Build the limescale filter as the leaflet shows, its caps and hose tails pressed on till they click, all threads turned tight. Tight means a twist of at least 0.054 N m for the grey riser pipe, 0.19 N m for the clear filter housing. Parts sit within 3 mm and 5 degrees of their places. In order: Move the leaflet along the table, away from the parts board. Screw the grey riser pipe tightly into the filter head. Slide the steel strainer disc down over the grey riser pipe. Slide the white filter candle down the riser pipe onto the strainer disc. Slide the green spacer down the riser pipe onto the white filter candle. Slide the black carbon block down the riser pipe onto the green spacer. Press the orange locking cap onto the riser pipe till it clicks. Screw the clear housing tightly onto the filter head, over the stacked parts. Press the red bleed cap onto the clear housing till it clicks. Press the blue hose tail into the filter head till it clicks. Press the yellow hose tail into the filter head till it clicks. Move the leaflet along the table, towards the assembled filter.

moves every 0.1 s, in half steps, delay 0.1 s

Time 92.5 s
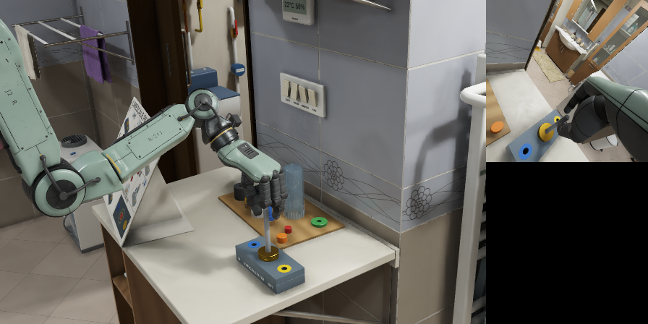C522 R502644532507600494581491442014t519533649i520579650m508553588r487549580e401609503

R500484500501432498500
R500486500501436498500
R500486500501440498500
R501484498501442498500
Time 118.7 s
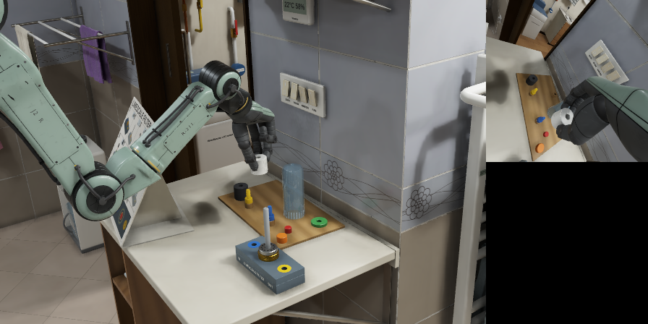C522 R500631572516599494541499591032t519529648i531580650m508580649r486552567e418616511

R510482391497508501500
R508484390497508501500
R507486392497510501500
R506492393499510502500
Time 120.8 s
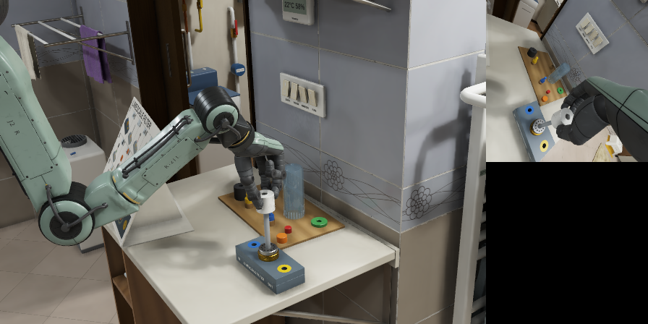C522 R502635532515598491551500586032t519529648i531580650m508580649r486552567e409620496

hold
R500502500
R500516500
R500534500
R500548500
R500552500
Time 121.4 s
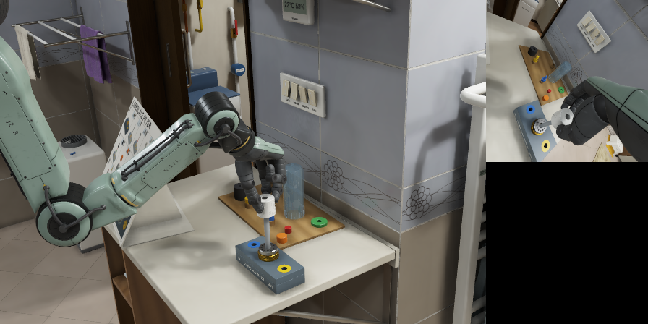C522 R502639532515599491551500586032t519529648i531580650m508580649r486552567e407621496

R500554500
R500556500
R500552500
R500546500
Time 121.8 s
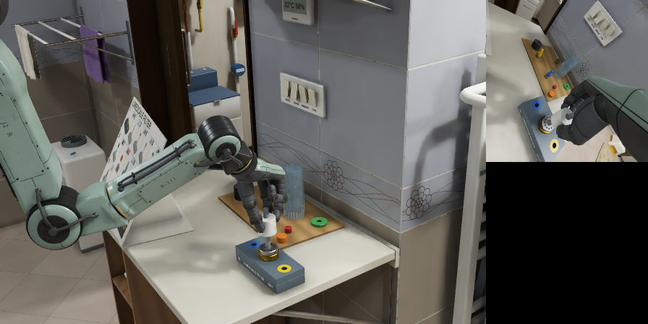C522 R502649532515599491551500586032t519529648i531580650m508580649r486552567e402621495

R498534499
R500522500
R500508500
hold
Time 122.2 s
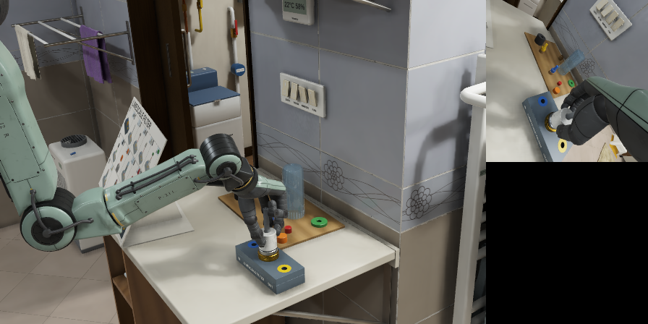C522 R502659532515599491551500586032t519529648i531580650m508580649r486552567e400622495

hold
hold
Rt501506499i499496499m500498500
Rt499500500i500499500m500499500
Rt500499500i500501500m500501500
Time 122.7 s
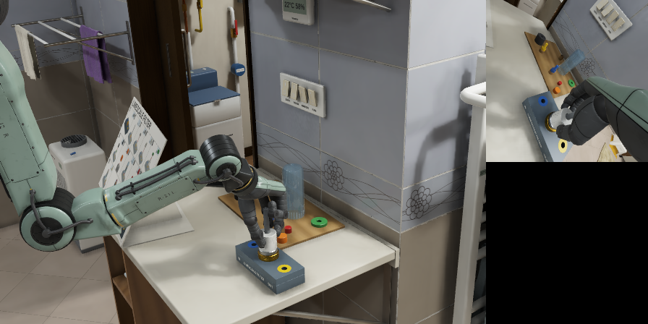C522 R502659532515598491551500586032t519529648i531580650m508580650r486552567e400622495

hold
Rt501500500i500501500m500501500
Rt500499500i500502500m500502500
Rt500495500i500506500m500506500r500500501
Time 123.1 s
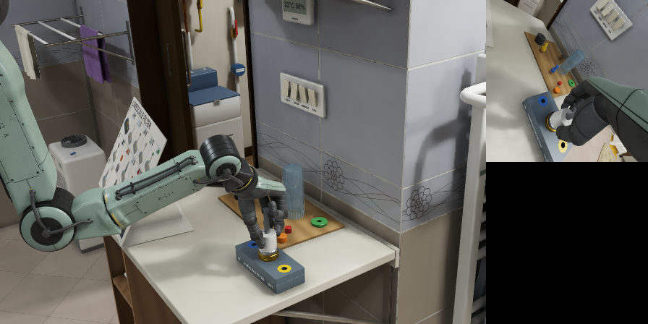C522 R502659532515598491551500586035t519527649i531582650m508581650r486552567e400622495

Rt500491500i500510500m500510500r500498505
Rt500494500i500508500r500499506
Ri500504500r500499506
Rr501499506
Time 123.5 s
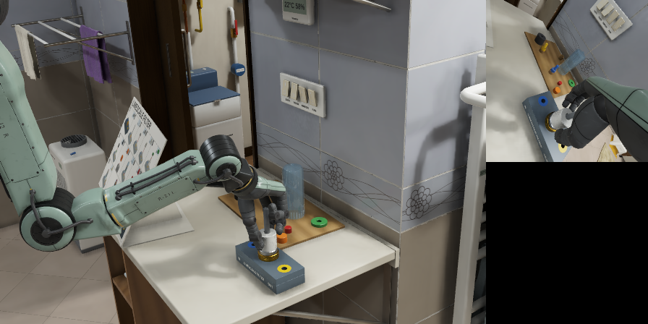C522 R502659532515598491551500586051t519520649i531591650m508590650r486550572e400622495

Rr501498505
R500484500t500501500r501498504
R500456500
R502430501
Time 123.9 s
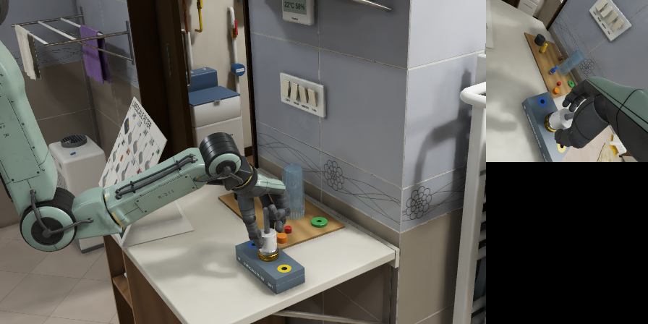C522 R502657532515598491551500586052t519520649i531592650m508592650r487548579e400622495

R500418500r500500501
R500420500
R500432500
R500454500
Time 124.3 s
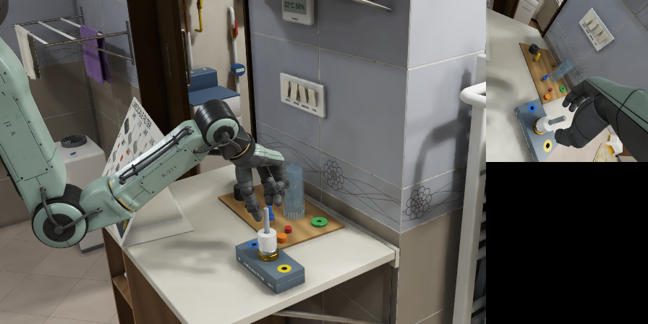C522 R502639532516598491551500586052t519521649i531592650m508592650r487548580e406621496

R500478500
R500496500
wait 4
Rt500496501i499505501m499495498
Rt500486502i496516502m498477485
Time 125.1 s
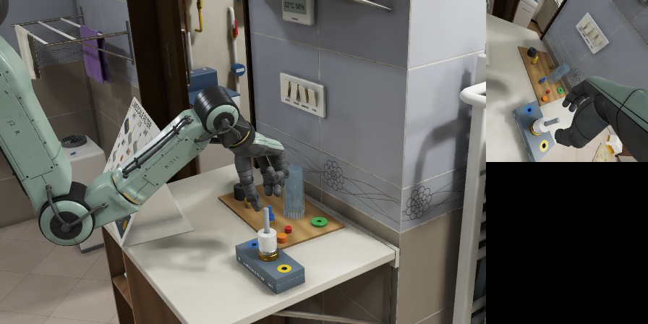C522 R502635532515598491551500586052t519521649i531592650m508592650r487548580e409620496

Rt500475501i492524501m498467466
Rt500473498i491525498m500469451
Rt501481497i493517496m501485459
Ri497508497m501495481
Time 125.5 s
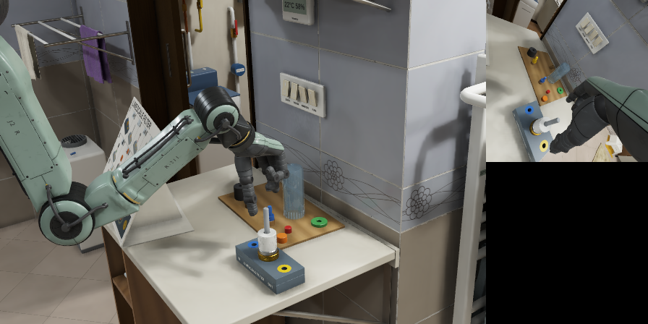C522 R502635532515598491551500586068t519501651i525613652m507562624r487548580e409620496

Ri498504499m501498492
Rm500500496
R500496500t500501500i499493501
R500472500502502501500t500504501i500490502
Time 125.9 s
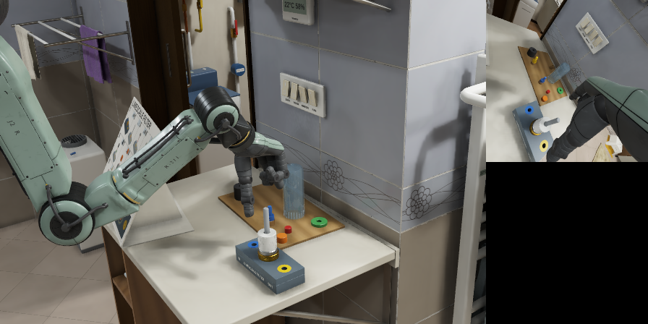C522 R502635532515598491551500586082t520488648i520625648m508552592r487548580e409620496

R502446501t500507501i500489501m500500499
R506432506502504504500t500510501i500495499
R513434513503506507500t500511500
R528460530503506507500t499511500i500496499
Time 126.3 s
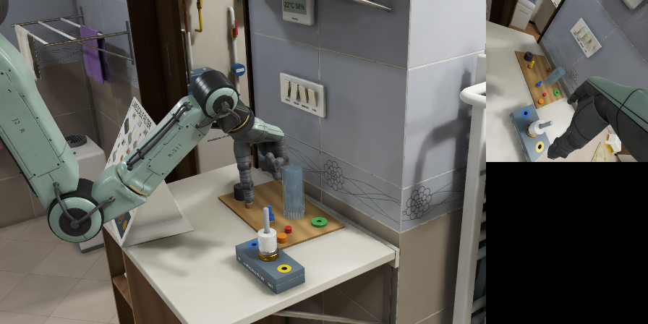C522 R502627532514599492552499586069t520493649i520611652m508553590r487548580e414619497

R537494546503506507500t500510500i500493500
R539524550504506505500t500509499i500490496
R537544546503504502500t500509493i500490490
R533554541503504502500t500510486i501491485
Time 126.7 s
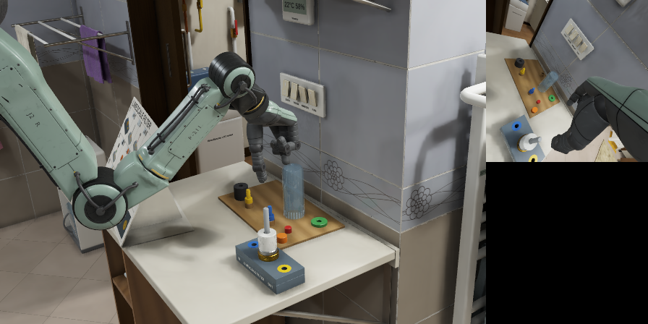C522 R509623541508599494556500583050t520508649i520602650m508553590r487548580e424615501

R531556540t501509484i501493486
R531558540503504499500i501497492
R531560540502504501500t502505493i500500501
R532560538503504502500t501502496i501499497
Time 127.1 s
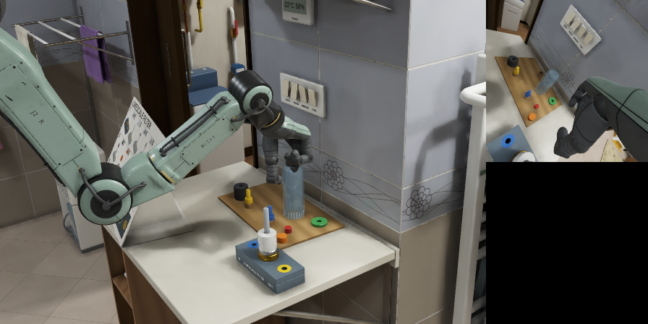C522 R516633549506600495558500582033t521520634i521591634m508553590r487548580e425614504

R531558540i501498497
R531558540503504499500t501500499
R531558540503504499500t501500500
R533558541504504501500t499500500
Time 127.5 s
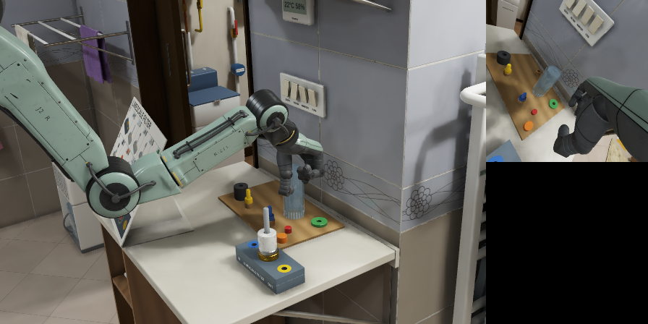C522 R523646558504600496560501580029t522523629i522590631m508553590r487548580e429612507

R534560539t499500500
R532560538502502501500
R531558540503504502500
R531558540
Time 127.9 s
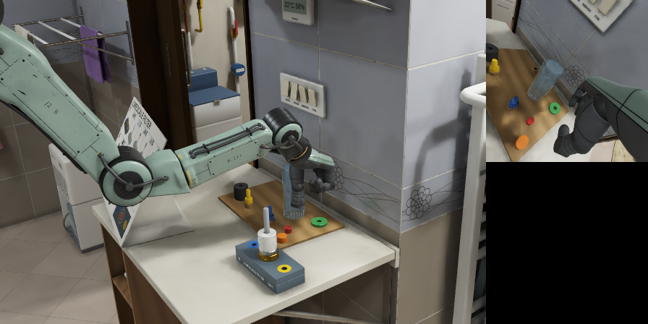C522 R531660568501600498562501578029t522523629i522590630m508553590r487548580e435608511

R530558539503504499500
R527550535503504499500
R525540528
R514524514501502498500
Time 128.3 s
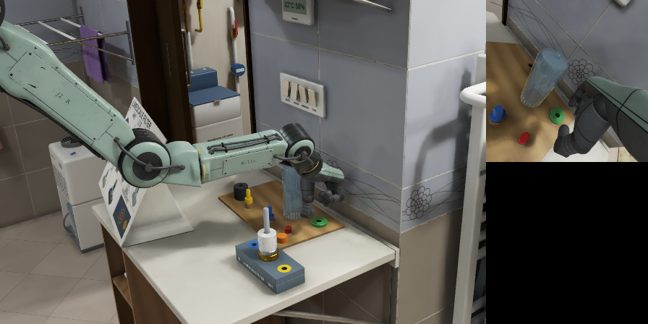C522 R537672577500600500564501577029t522523629i522590630m508553590r487548580e443601517

hold
R498502499
hold
hold
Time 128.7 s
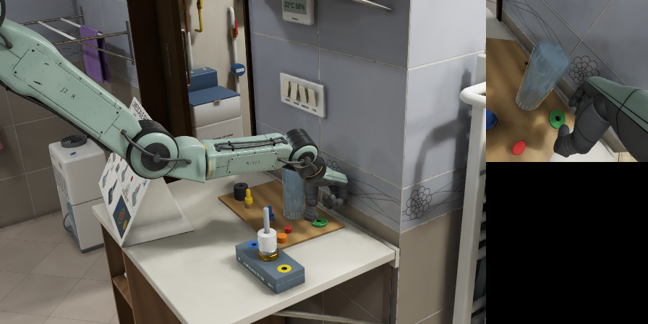C522 R539675578500600500565500576029t522523629i522590630m508553590r487548580e446599519

hold
hold
hold
R493520503
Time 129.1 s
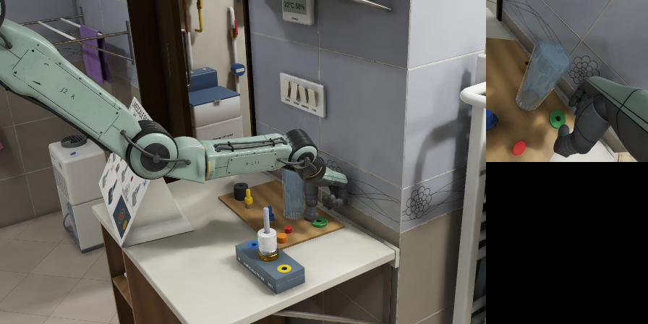C522 R539675579500600500565500576029t522523629i522590630m508553590r487548580e446599519

R488540507
R491540506
R498526503
R500512500
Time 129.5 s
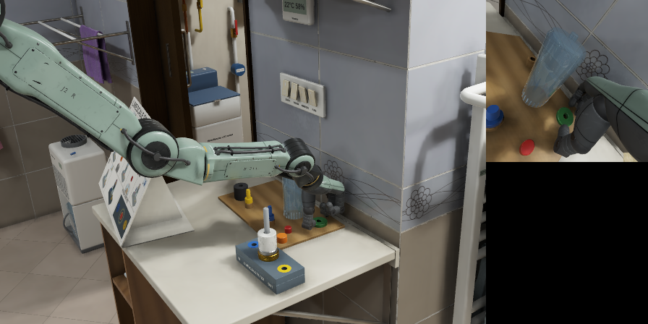C522 R537681579500600500565500576029t522523629i522590630m508553590r487548580e446598520

hold
hold
Rt500503500i500497501
Rt500504500i500495501
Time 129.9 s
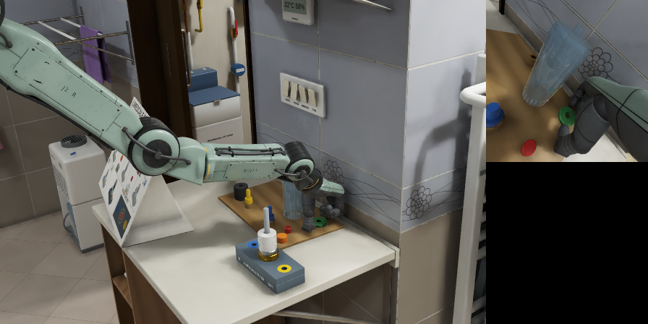C522 R537683580500600500565499576029t522523629i522589630m508553590r487548580e447598520

hold
Rt501504500i501495500
Ri501495500
Rt500501500i500499500
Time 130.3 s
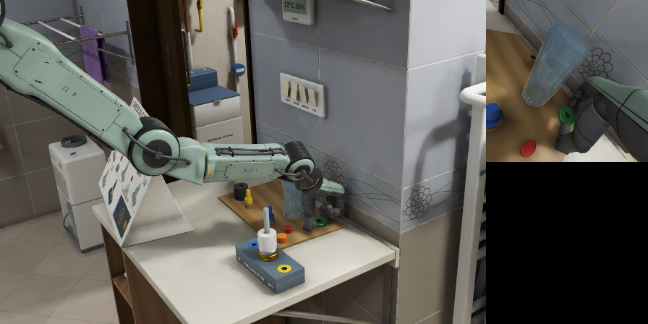C522 R537682580501600500565499576023t522527629i522585630m508553590r487548580e447598520

Rt500500499i500498499m500500499r500500499
Rt500503499i500496499m500500496r500500497
Rt501506498i501494498r500500496
Rm500500496r500500496
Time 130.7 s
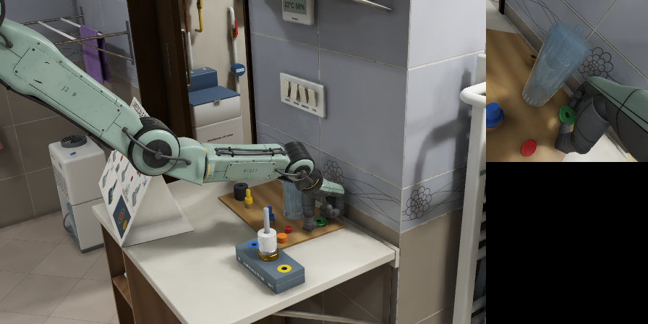C522 R537683580500600500565500576021t522528628i523583630m508553587r487548578e447598520

Rt500506499i501493499m501500496r500500496
Rr500500497
Rm500500496r500500497
Rm500500496r500501497
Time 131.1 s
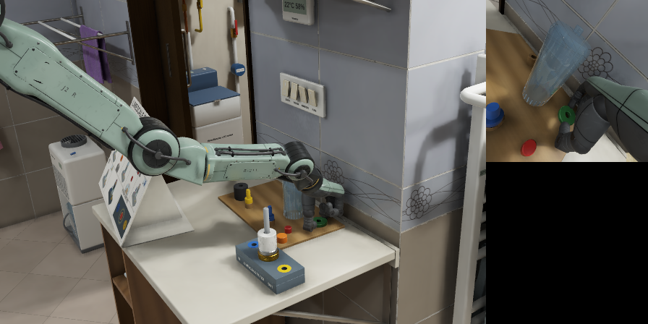C522 R537683580500600500565500576020t522528629i523582630m508553583r487548573e447598520

hold
R499498497t501506498m500500497r500501497
R499490497
R499470497i501494498m500501497r499501498
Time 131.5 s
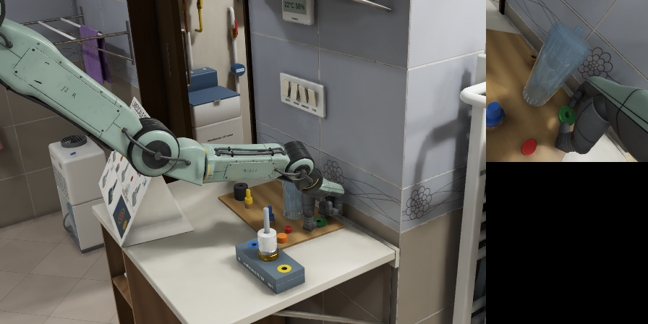C522 R537682579500600500565500576020t522528629i523582630m508553579r487549570e447598520

R498444496
R490432486
R482430473r500502499
R474436463
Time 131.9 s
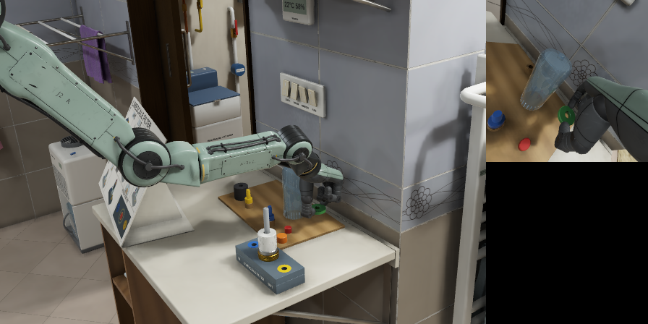C522 R536672578501600500565499576020t522528629i523582630m508554576r486550568e442602517

R466440454
R458442441
R451442432
R449442428
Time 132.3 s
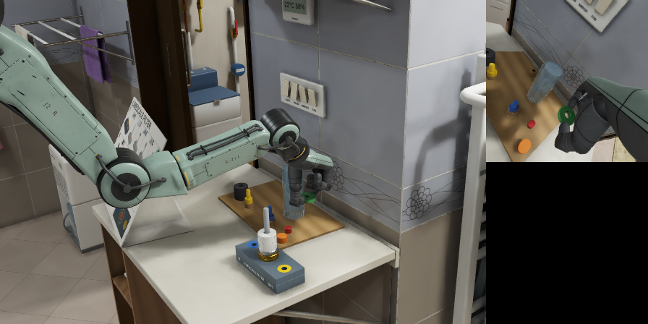C522 R528657566501600500565499576020t522528629i523582630m508554576r486552567e432610510

R449442425
R449442425
R449440425
R448440427
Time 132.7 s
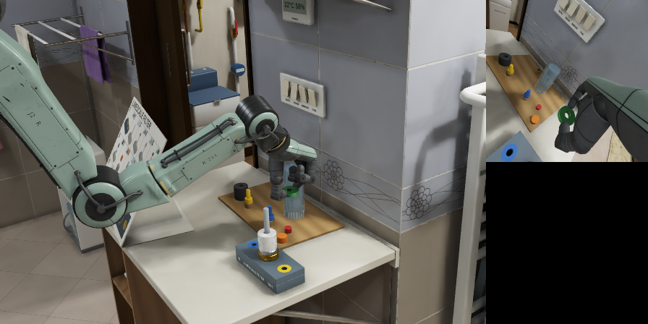C522 R516644550501600501565499576020t522528629i523582630m508554576r486552567e422615503

R448454427
R447474424
R459504442
R479536470
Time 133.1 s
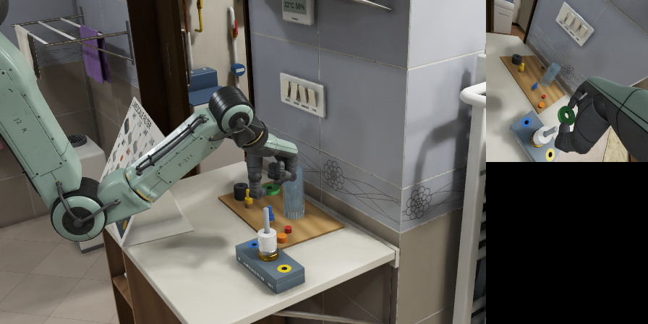C522 R505635534501600500565499576020t522528629i523582630m508554576r486552567e414619497

R493540488
hold
R502504501499500502500
hold
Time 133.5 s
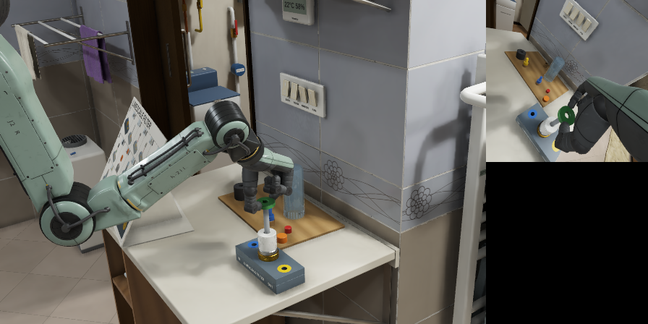C522 R503641531500600500565500576020t522528629i523582630m508554576r486552567e409620495

hold
hold
hold
R500506500
R498512499
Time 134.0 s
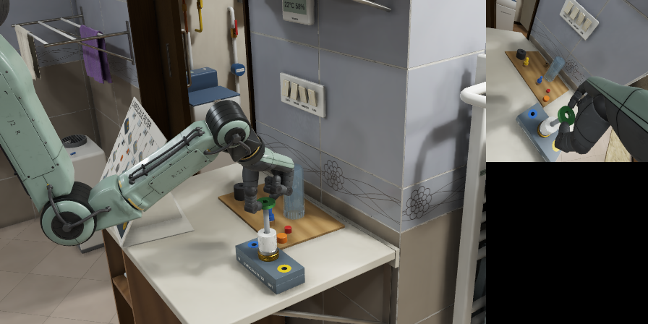C522 R503642531500600500565500576020t522528629i523582630m508554576r486552567e410620495

R498514499
R500512500
hold
R500502500
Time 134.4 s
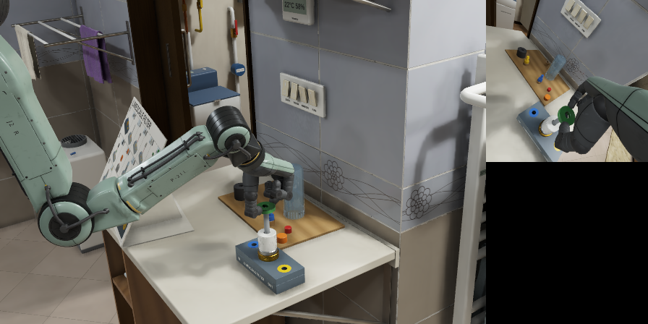C522 R503644531500600500565500576020t522528629i523582630m508554576r486552567e409620495

hold
hold
R500514500
R499528502
R499540502
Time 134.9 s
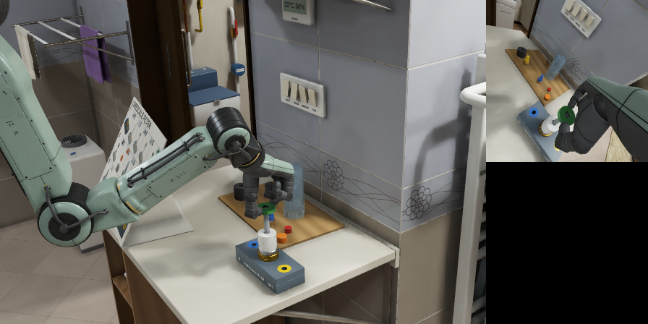C522 R503646531500600500565500576020t522528629i523582630m508554576r486552567e408620495

R500544500
R500540500
R500534500501500498500
R500526500
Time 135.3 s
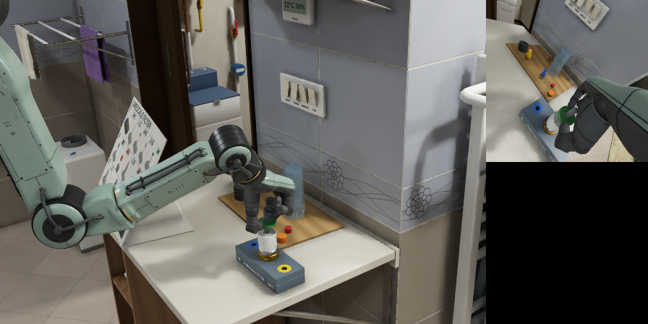C522 R503654531499600500565501576020t522528629i523582630m508554576r486552567e406621495

R498518499
hold
R500502500
hold
